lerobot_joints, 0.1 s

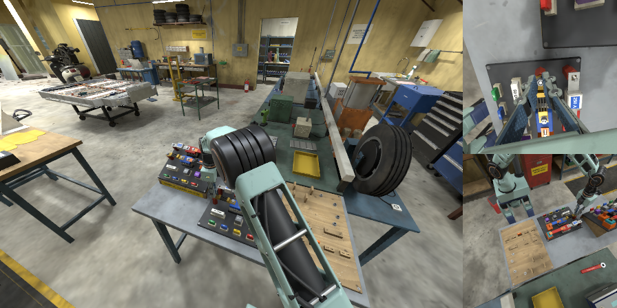R joints -54 48 -11 76 10 57 -61, 436 440 85, 0 0 -100, 98 20 0, 12. Torso joints 400. Base. Camera 1 168 691, 75 30 -59, 37 -93 0
{"j1.pos": -54.0, "j2.pos": 48.2, "j3.pos": -11.2, "j4.pos": 76.2, "j5.pos": 10.3, "j6.pos": 56.7, "j7.pos": -60.5, "grip.pos": 9, "t1.pos": 399.8, "forward.pos": 0.0, "left.pos": 0.0, "turn_left.pos": 0.0}

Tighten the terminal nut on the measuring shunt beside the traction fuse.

{"j1.pos": -58.0, "j2.pos": 49.6, "j3.pos": -18.1, "j4.pos": 75.2, "j5.pos": 16.1, "j6.pos": 57.9, "j7.pos": -36.6, "grip.pos": 0, "t1.pos": 400.4, "forward.pos": 0.0, "left.pos": 0.1, "turn_left.pos": 0.0}
